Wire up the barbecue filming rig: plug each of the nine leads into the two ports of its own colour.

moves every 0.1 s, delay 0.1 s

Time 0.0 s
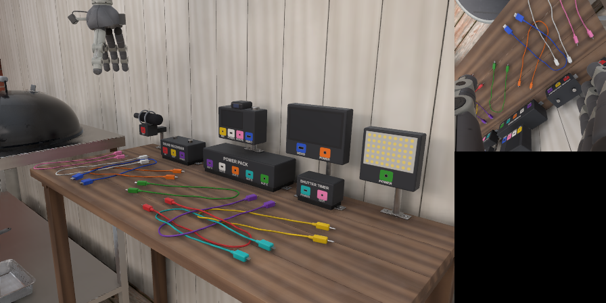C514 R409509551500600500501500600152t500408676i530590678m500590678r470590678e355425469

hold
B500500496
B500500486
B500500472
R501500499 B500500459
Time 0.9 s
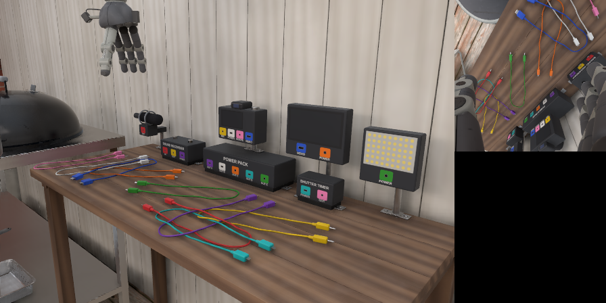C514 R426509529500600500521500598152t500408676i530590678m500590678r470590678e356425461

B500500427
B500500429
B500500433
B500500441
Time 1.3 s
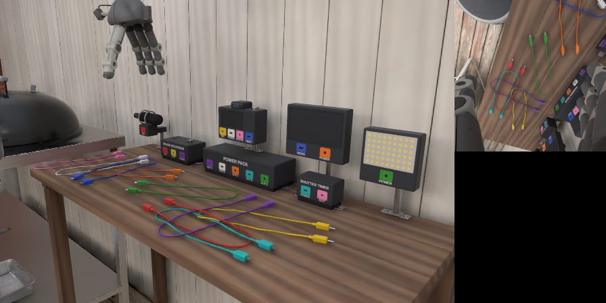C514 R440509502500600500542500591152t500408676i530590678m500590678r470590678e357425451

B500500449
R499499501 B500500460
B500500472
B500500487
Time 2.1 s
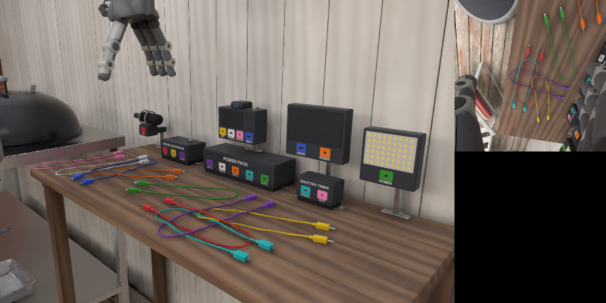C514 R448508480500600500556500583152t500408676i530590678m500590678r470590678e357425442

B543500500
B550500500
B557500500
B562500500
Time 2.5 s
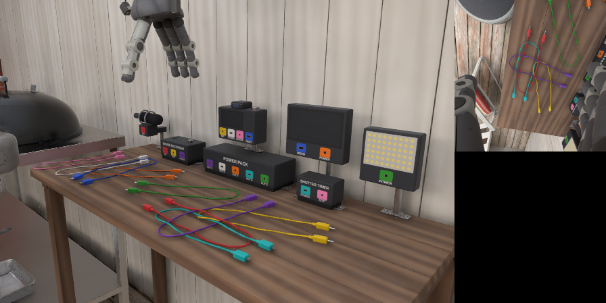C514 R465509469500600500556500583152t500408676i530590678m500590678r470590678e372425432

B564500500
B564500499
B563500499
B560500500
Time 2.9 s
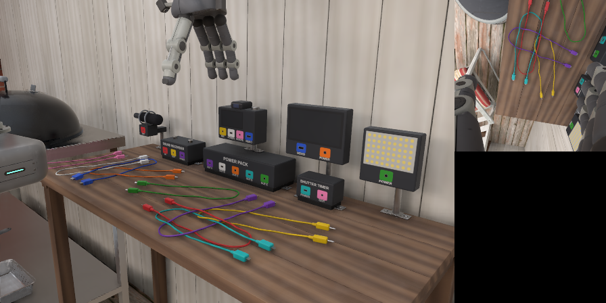C514 R489509452500600500556500583152t500408676i530590678m500590678r470590678e396425416

B555500500
B547500500
B538500500
B528500500
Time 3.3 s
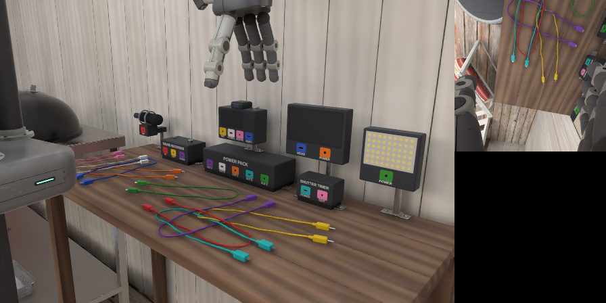C514 R508509439500600500556500583152t500408676i530590678m500590678r470590678e416425402

B518500499
B507500500
B501500504
B499500510
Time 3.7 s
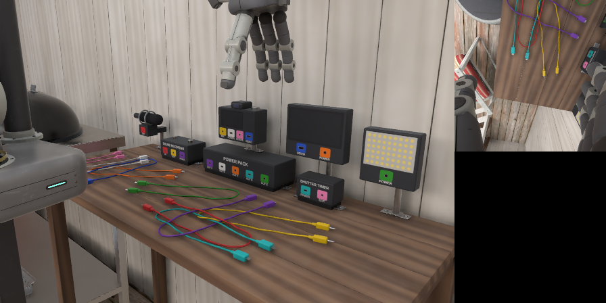C514 R513509435500600500556500583152t500408676i530590678m500590678r470590678e423425397

B500500518
B500500526
R499500501 B500500533
B500500539
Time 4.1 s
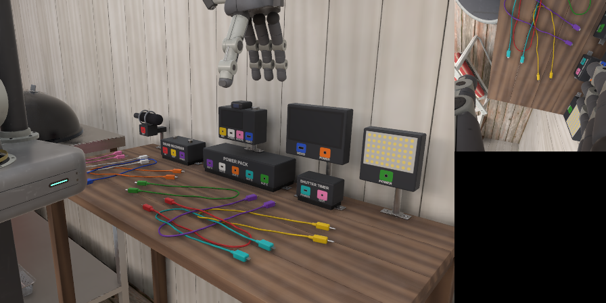C514 R511509444500600500551500586152t500408676i530590678m500590678r470590678e424425399

B500500546
B500500552
B500500557
B500500562
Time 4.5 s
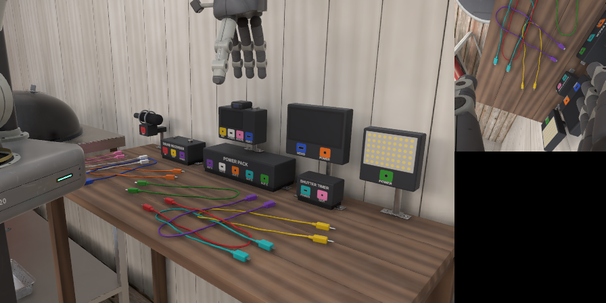C514 R504509463500600500537500593152t500408676i530590678m500590678r470590678e424425406

R500500500 B500500567
R500500501 B500500570
B500500573
B500500577
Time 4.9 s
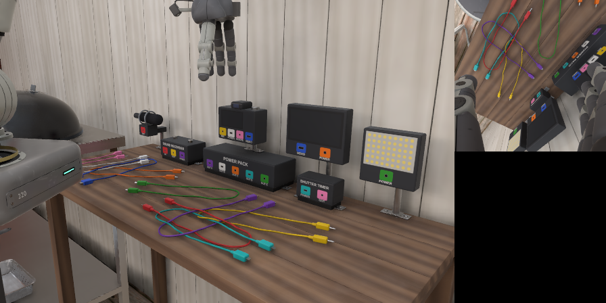C514 R490509489500600500517500599152t500408676i530590678m500590678r470590678e424425415

B500500579
B500500581
B500500581
B500500581
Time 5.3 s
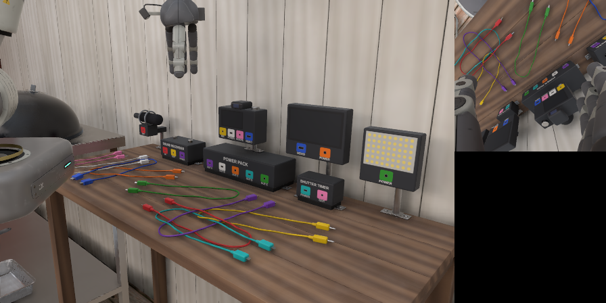C514 R467509514500600500492500600152t500408676i530590678m500590678r470590678e421425426

B500500581
B500500581
B500500578
B500500575
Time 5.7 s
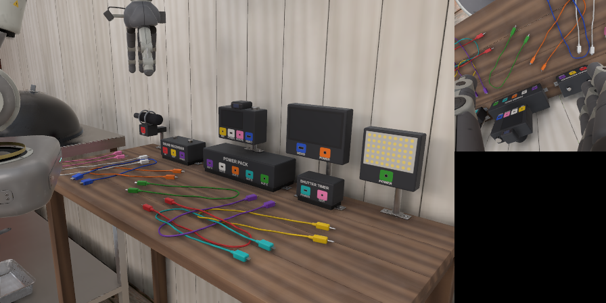C514 R438509532500600500468500595152t500408676i530590678m500590678r470590678e416425436

R500500499 B500500572
B500500568
B500500564
B500500559
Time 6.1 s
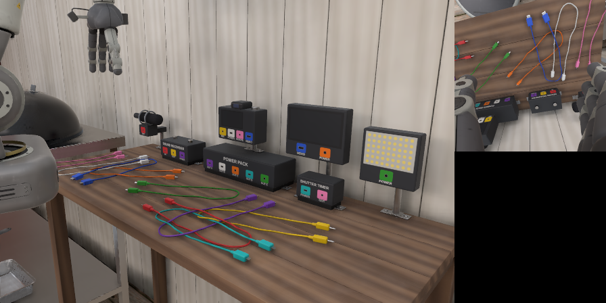C514 R410509542500600500448500585152t500408676i530590678m500590678r470590678e409425443

B500500554
B500500548
B500500542
R501500500 B500500535
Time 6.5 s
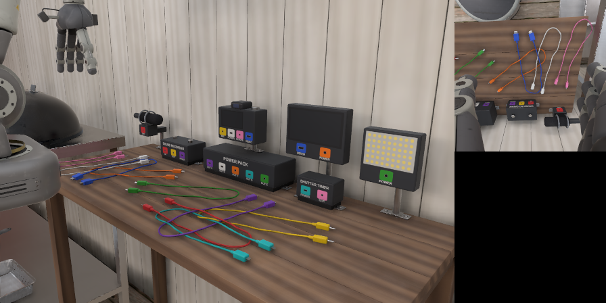C514 R388509545500600500435500576152t500408676i530590678m500590678r470590678e403425448

B500500528
B500500521
R501499500 B500500514
R502499500 B500500506
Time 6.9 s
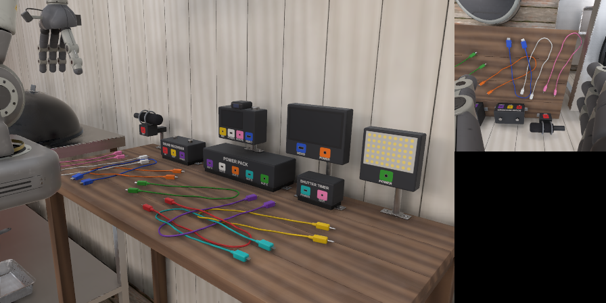C514 R377509545500600500429500570152t500408676i530590678m500590678r470590678e399425450

hold
hold
hold
hold
R500503500e500503500
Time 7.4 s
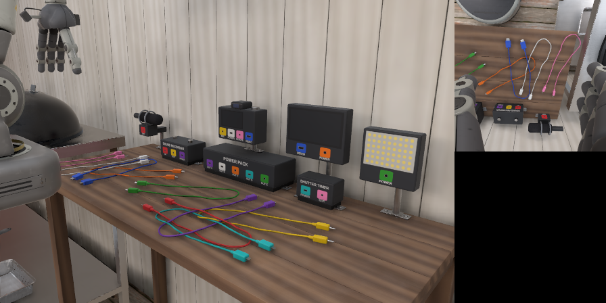C514 R377509545500600500428500570152t500408676i530590678m500590678r470590678e399425450

R500510500e500510500
R500518500e500517500
R500523500e500520500
R500524500e500520500
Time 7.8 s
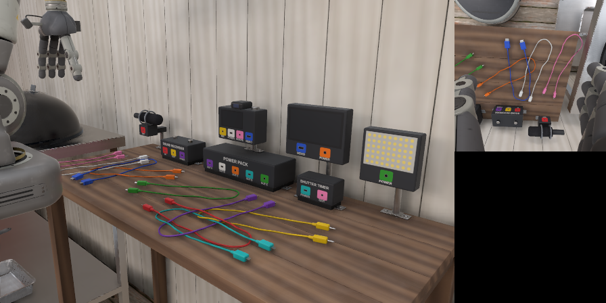C514 R377515545500600500428500570152t500408676i530590678m500590678r470590678e399429450

R500521499e500520500
R501518499e500520499
R501513500e500520499
R500506500
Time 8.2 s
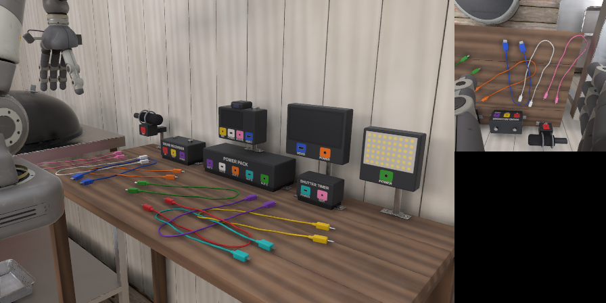C514 R377523545500600500428500570152t500408676i530590678m500590678r470590678e399438450

R499501500
hold
hold
hold
hold
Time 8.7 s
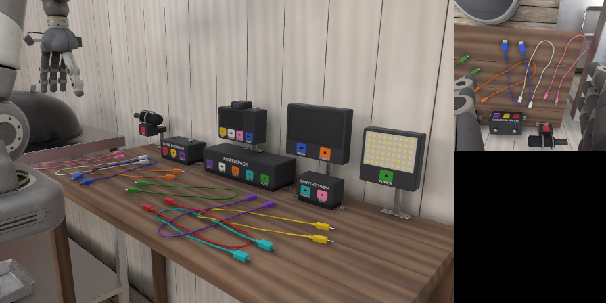C514 R377525545500600500428500570152t500408676i530590678m500590678r470590678e399441450

Ri500506497r500506497
R501500500i500517492r500517492
Ri500522488r500522488
Ri500522487r500522487
Ri500517488r500517488
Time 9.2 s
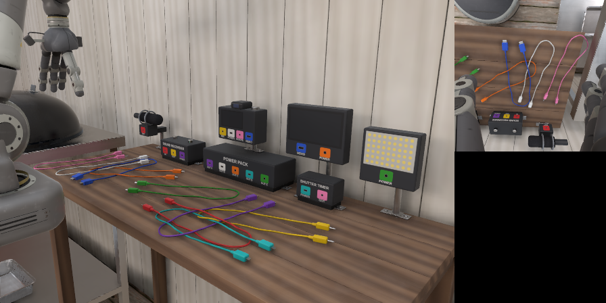C514 R377525545500600500428500570152t500408676i530605672m500590678r470605672e399441450

Ri500513489r500513489
Ri500508493r500508493
hold
R501501499500501500500t500504500m500496500
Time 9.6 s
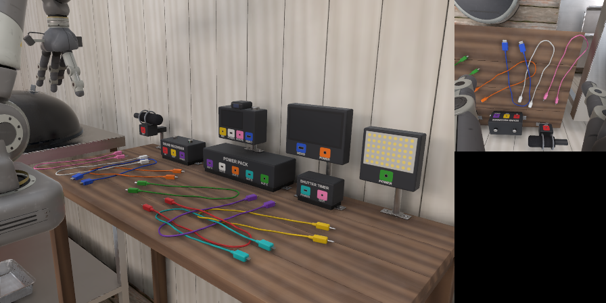C514 R377525545500600500428500570152t500407676i530623658m500590678r470623658e399441450

R505503496500507500500t500512500m500488500
R510505493501515499500
R515508489502523498500t500510499m500490499
R519510487502529498500t500508499m500490499
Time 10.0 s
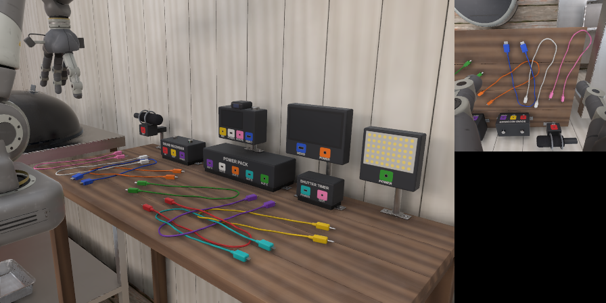C514 R379526544501600501437500578139t500417677i530625657m500580679r470625657e398440448

R521511486501531498500t500507500m500489500
R522512486501531498500t500507500m500488500
R521512486501531498500t500507500m500487500
R520511486501531498500t500507500m500488500
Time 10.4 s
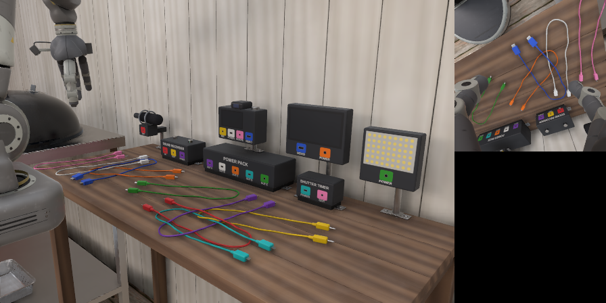C514 R388531538504600502479499598118t500425676i530625657m500567678r470625657e395438441

R520511487501531497500t500508500m500488500
R520511486500531497500t500508499m500488500
R521511486499531497500t500509500m500488496
R521511486499531497500t500509500m500488491
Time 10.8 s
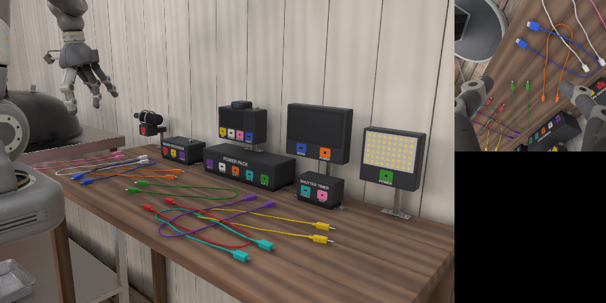C514 R397536532508600500528498596095t500434676i530625657m500552678r470625657e394437438

R521511486499531497500t500510500m500487484
R520511486499531498500t500510500m500488486
R520511486499531498500t500510500m500489491
R521512486498531498500t500511494m500490497
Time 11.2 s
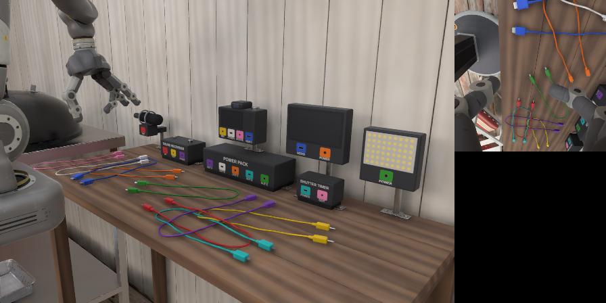C514 R406541525510599494570497572068t500444676i530625657m500535663r470625657e395437437

R521512486498531498500t500512489m500489499
R521511486498531498500t500512485m500495500
R520511486498531498500t500513486m500495500
R520512486498531499500t500510491
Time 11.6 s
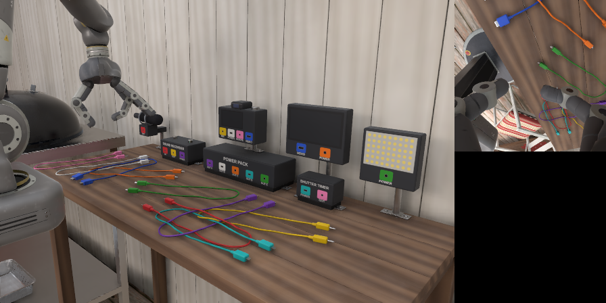C514 R416546518508599486595497531041t500459667i530625657m500523660r470625657e397438439

R521512486497531499500t500508496
R521511486497531500500t500505500
R520511486498530500500t500505501
R520511485498530500500
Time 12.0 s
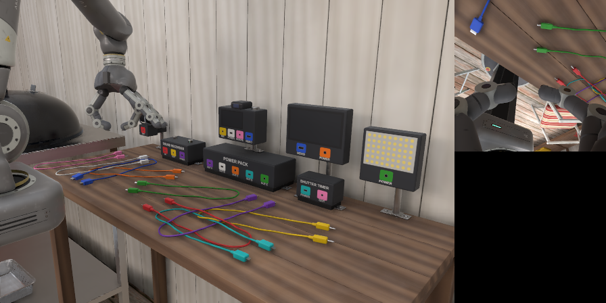C514 R425552512500598480598496482028t500470657i530625657m500521660r470625657e401439441

R520511485497531500500t500506498i500497502m500493497r500497502
R521511486497531501500t500503500i500500501m500499500r500500501
R520512486498531501500t500504498i500499501m500494497r500499501
R520511486498531501500t500509496i500496504m500488494r500496504
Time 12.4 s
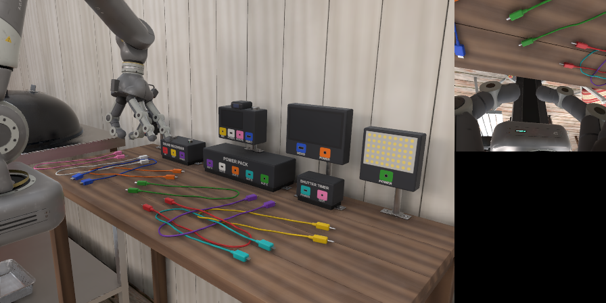C514 R433557505489597478579495439019t500475657i530623658m500518659r470623658e405440443

R520511486498531501500t500502500i500501499m500503501r500501499
R521512486498531502500t500500502
R520511486499531502500
R520511486499531501500
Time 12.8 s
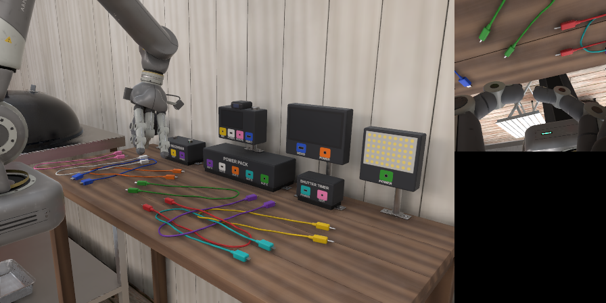C514 R442562499477596483541494409015t500479657i530623658m500517658r470623658e410441443

R520511485499530502500
R520512486500531502500
R520511486500531502500
R520511486500531502500
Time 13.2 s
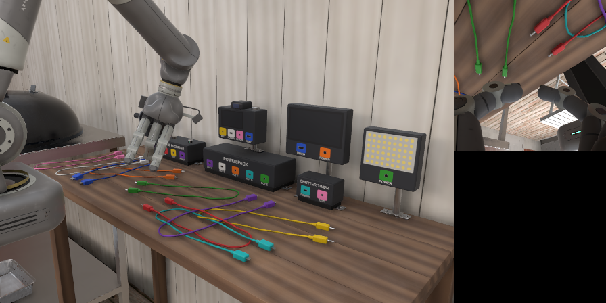C514 R451567493469595496493493400019t500478658i530625656m500520660r470625657e414442442

R520512486500531502500
R520513486501530502500
R518519487501528502500e513504495
R515526489501524501500
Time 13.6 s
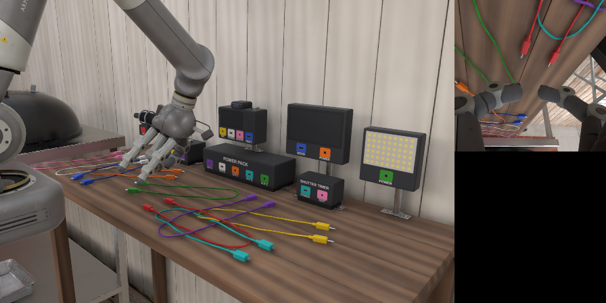C514 R460572487467594512448492415020t500477658i530625656m500520660r470625656e419442441

R509527494501514500500
R502522498
R500512500
hold
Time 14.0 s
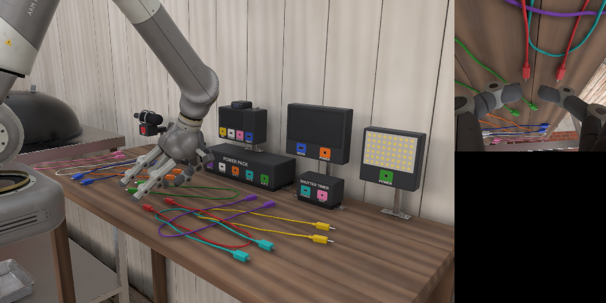C514 R464583484469593520430492429020t500477658i530625656m500520660r470625656e426445442

hold
hold
hold
R501508499499500499500
